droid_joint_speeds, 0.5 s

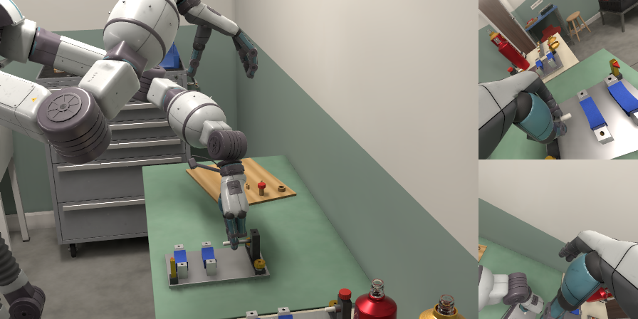R joints 88 37 -50 110 54 -104 54, 700 -123 523, 0 0 -100, 100 0 0, 119, tips 21 -14 152, 30 130 154, 6 130 155. L joints 79 14 -88 71 84 -45 -25, 723 -177 79, 2 2 -100, -22 97 1, 4, tips 22 -40 153, 24 -73 155, 9 -56 79. Torso joints 546. Camera 699 -1644 892, 3 93 -37, 100 -3 -2

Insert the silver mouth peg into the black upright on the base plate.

[0.00, 0.00, 0.00, 0.00, 0.00, 0.00, 0.00, 0.00, 0.000, 0.000, 0.000, 0.000, 0.000, 0.000, 0.000, 0.000, 0.000, 0.00, -0.02, 0.03, -0.07, 0.04, -0.02, -0.07, 1.00, 0.000, 0.000, 0.000, 0.000, 0.000, 0.000, 0.000, 0.000, 0.000, 0.000]
